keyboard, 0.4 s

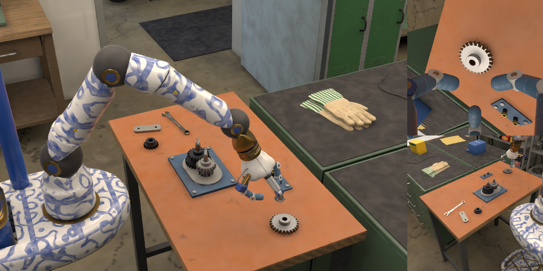R 166 979 1132, 42 91 -4, -42 23 88, 46, tips 0 -31 133, 27 15 132, -27 15 132. Base. Camera 1078, -1 57 82, 100 2 0

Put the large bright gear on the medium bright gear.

> d6 f13 s8 l1 x1
